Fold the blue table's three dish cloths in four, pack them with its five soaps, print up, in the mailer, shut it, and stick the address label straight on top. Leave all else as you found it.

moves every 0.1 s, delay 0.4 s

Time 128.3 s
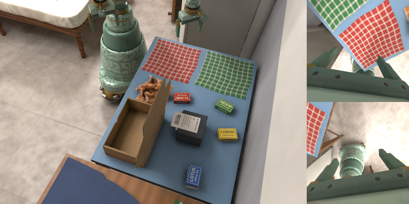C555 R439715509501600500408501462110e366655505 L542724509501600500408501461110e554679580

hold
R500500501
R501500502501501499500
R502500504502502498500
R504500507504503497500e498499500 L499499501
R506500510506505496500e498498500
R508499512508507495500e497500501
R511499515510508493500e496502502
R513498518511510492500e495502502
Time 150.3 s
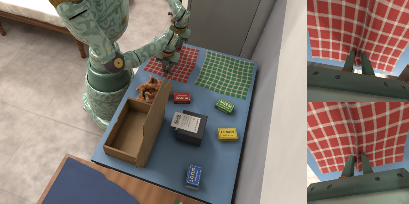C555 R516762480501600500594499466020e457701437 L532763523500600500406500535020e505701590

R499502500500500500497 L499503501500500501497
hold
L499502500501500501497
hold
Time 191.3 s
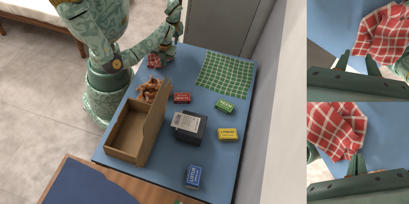C555 R511754484500600500594500466002e455702437 L522754521500600500402500481044e513693592

L502497500500483500500
L502498500500483500500
L501499501500484500500
L500500500500484500500
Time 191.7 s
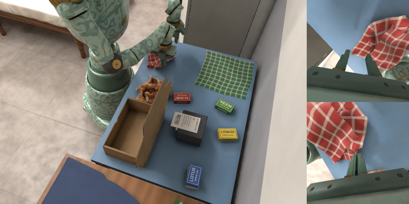C555 R511754484500600500594500466002e455702437 L523753521500600500410500457044e513693592

L500501500500484500500
L499501499500484500500
L498502499500483500500
L498502499500483500500
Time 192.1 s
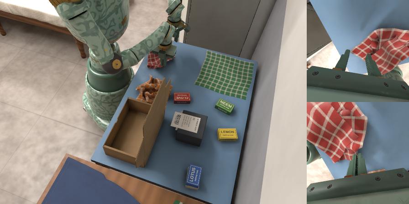C555 R511754484500600500594500466002e455702437 L524752521500600500423500436044e514693592

L498502499500484500500
L498502500500484500500
L498502500500484500500
L498502499500484500500e495505499
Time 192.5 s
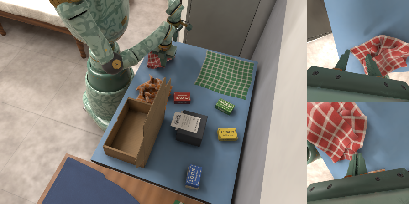C555 R511754484500600500594500466002e455702437 L523753521500600500442500418044e513694592

L499502499500483500500
L499503499500483500500
L498503499500484500500
L498506499500485500500
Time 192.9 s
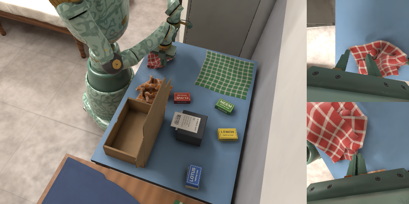C555 R511754484500600500594500466002e455702437 L523754520500600500464500407044e512695592

L499510500500486500500
L499511500500489500500
L499509500500493500500
L500505500500496500500
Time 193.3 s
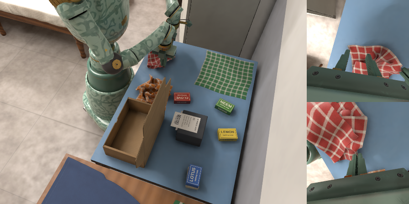C555 R511754484500600500594500466002e455702437 L522756520500600500491500400044e509697591

L500501500500499500500
hold
hold
L499500500
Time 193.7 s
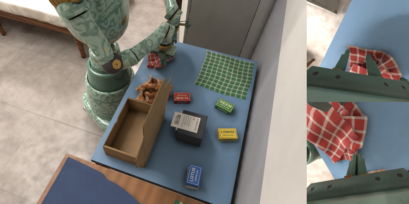C555 R511754484500600500594500466002e455702437 L522760520500600500503500400044e508699591

L499502500
L500503500
L500503500
L500502500
L499502500
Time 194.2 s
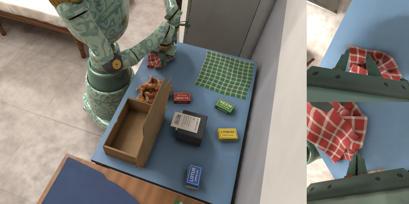C555 R511754484500600500594500466002e455702437 L522760520500600500503500400044e508699590

L499503500
L499503500
L500502500
L500502500
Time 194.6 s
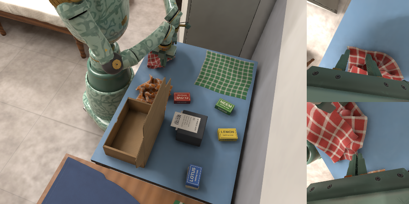C555 R511754484500600500594500466002e455702437 L522762520500600500503500400044e507699590

L500503500
L500503500
hold
hold
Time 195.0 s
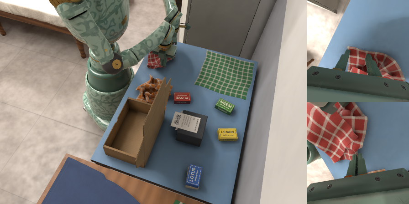C555 R511754484500600500594500466002e455702437 L522763520500600500503500400044e507699590

L499503500500500500493
hold
hold
L500502501500500500493
hold
